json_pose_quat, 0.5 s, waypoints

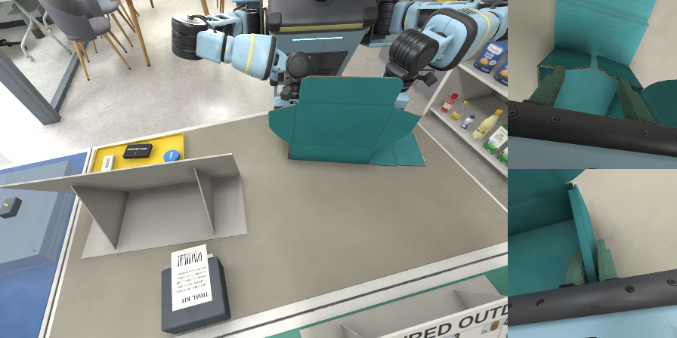R 505 -100 39, 53 -6 -85, -12 -99 -1, 14. L 513 141 100, -1 -5 -100, 100 -9 -1, 72. Base. Camera 1064 -154 587, -61 -8 -78, -5 100 -7
{"right": {"position": [0.505, -0.100, 0.039], "rotation": [0.013, 0.959, -0.058, 0.276], "gripper": 0.014}, "left": {"position": [0.513, 0.141, 0.100], "rotation": [0.015, 0.738, 0.674, -0.022], "gripper": 0.072}, "base": [0.000, 0.000, 0.000]}

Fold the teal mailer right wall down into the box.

{"right": {"position": [0.505, -0.100, 0.041], "rotation": [0.010, 0.960, -0.050, 0.276], "gripper": 0.009}, "left": {"position": [0.512, 0.141, 0.101], "rotation": [0.016, 0.738, 0.674, -0.021]}}
